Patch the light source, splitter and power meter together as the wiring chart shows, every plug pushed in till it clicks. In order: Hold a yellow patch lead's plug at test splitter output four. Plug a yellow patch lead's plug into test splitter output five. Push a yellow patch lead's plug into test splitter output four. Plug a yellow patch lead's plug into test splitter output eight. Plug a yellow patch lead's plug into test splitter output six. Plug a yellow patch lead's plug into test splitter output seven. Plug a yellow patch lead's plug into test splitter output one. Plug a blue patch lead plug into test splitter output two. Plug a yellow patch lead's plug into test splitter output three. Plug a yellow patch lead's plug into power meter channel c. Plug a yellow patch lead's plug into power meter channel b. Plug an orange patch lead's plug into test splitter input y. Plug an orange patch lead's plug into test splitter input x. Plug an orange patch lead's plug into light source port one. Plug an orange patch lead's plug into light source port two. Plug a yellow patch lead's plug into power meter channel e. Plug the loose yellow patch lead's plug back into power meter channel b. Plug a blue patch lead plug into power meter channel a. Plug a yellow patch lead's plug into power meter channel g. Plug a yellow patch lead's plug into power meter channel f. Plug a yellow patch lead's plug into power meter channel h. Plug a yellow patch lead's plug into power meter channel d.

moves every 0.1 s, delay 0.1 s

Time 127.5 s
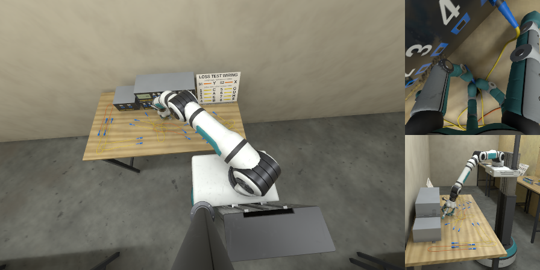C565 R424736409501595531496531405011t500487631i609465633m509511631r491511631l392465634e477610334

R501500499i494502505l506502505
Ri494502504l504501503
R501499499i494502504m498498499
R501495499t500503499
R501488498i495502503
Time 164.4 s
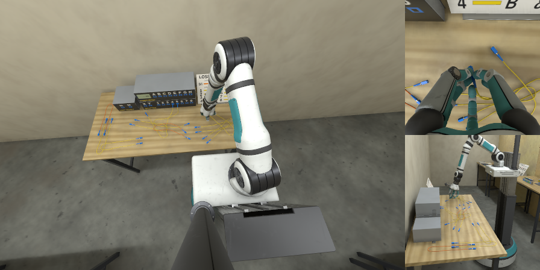C565 R503720399496595530565526428029t500488647i509502646m516522641r483523641l491501646e517566342

R494497498504503500500
R495497497504503500500
R495497498504503499500
R495497498503503499500
R493497497504504499500
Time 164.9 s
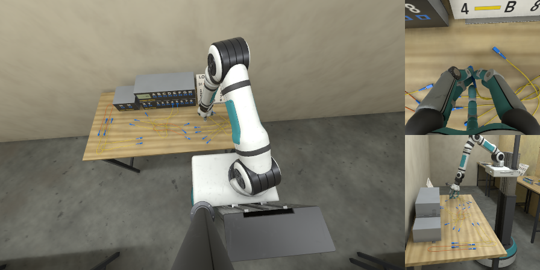C565 R499719399499593536561529427029t500488647i509502646m516522641r483523641l491501646e513566341

R486495495509507500500
R478492494514511501500
R474490494516512504500
R475491493517511507500
R476491494518510511500
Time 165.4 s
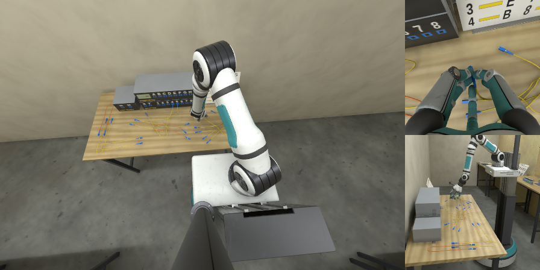C565 R489715397504583555548547426029t500488647i509502646m516522641r483523641l491501646e503566336

R476491494517510514500
R475491495516509518500
R475491494515507521500
R476492494514506524500
R477491495512505525500
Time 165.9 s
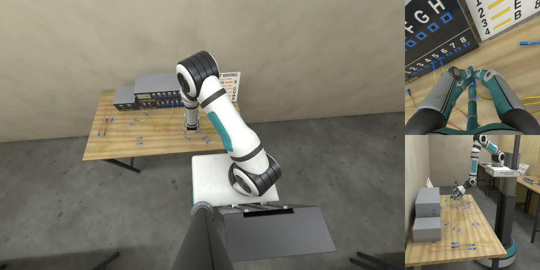C565 R474710395492563578516578439029t500488647i509502646m516522641r483523641l492501646e492570332

R479492495508502519500
R483493496504500511500
R491496497502499505500
hold
hold
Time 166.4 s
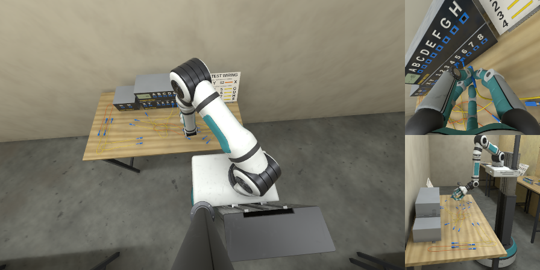C565 R465707394480551584494585448029t500488647i509502646m516522641r483523641l492501646e487574331

hold
R501499499 B500498500
B500490500
B499478500
B499471500
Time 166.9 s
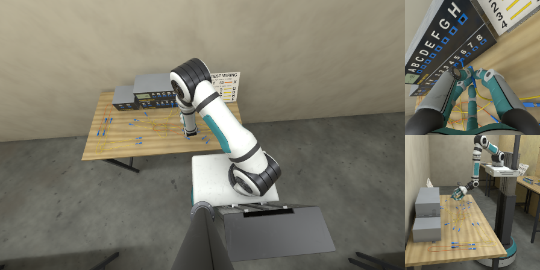C565 R466707394480551584495585448029t500488647i509502646m516522641r483523641l492501646e487574331

B499476500
B499489500
hold
hold
hold
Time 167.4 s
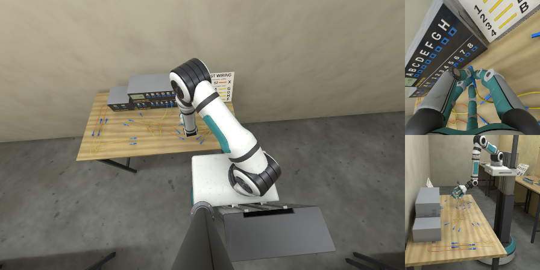C565 R464707394480551584495585448029t500488647i509502646m516522641r483523641l492501646e486574331

hold
hold
hold
hold
R499516519
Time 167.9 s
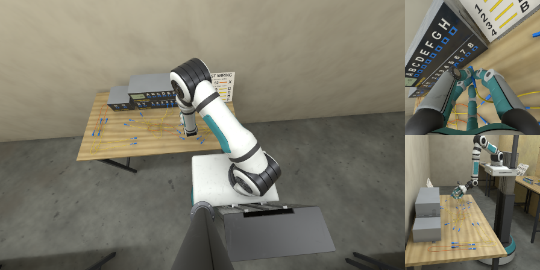C565 R465707394480551584494585448029t500488647i509502646m516522641r483523641l492501646e487574331

R498532539
R498539548
R498536544
R499521526
R501506507
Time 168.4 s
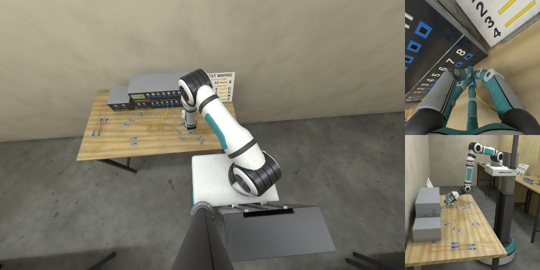C565 R464724413480551584495585448029t500488647i509502646m516522641r483523641l492501646e489591340

R501498499
hold
hold
hold
R500499504501500500500
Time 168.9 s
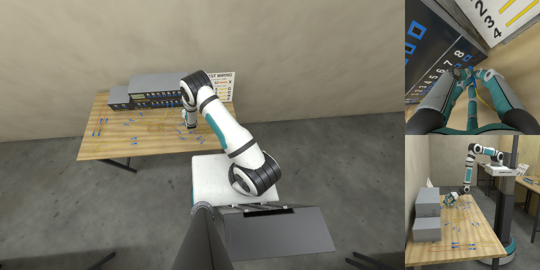C565 R464724414480551584495585448029t500488647i509502646m516522641r483523641l492501646e490593342

R499499509503500500500
R499500511503500500500
R500500510503500500500
R500499508
R501498505
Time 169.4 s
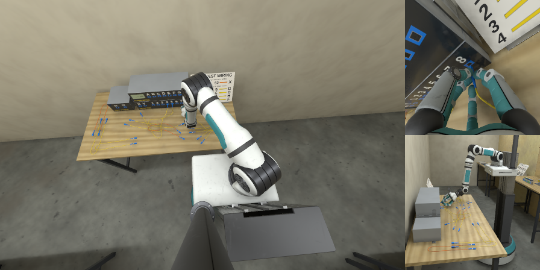C565 R463725419480547586495587451029t500488647i509502646m516522641r483523641l492501646e490596343

R501499504
R501499503501500500500
R500499503505501501500t500495499
R500500503509501502500t500492499
R500500504511501502500t500492498
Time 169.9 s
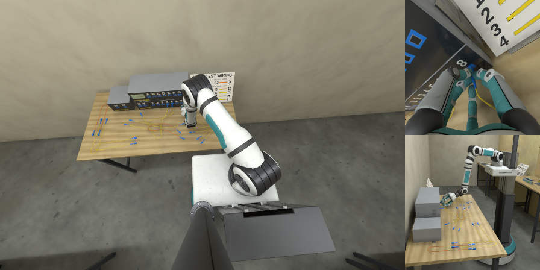C565 R463725421481543588494589455031t500486646i509502645m516522641r483523641l492502646e490599344

R500498504511502502500t500495499
R500497504t500500501
R500497503503500501500t500503501
Rt500503501i491496496
hold
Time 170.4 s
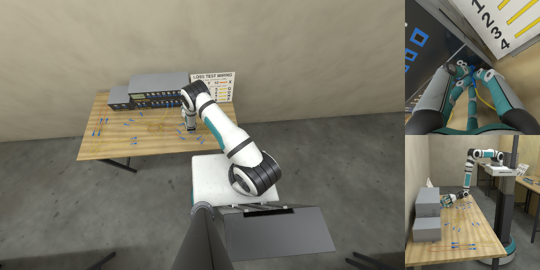C565 R463725422481532593492594466033t500482646i509503645m516522641r483523641l492502645e489606344

Rt500508500m496495501r504495501
Rt500509500
Rm496495501r504495501
Rt500507499m496495501r504495501
Rt500509497m496495500r504495500
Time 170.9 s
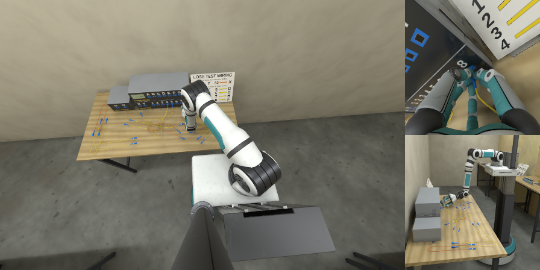C565 R463725422481532593492594466020t500489648i509503645m512517643r487517643l492502645e489606344

Rt500511495m496495500r504495500
Rt500513493m496495500r504495500
hold
hold
hold
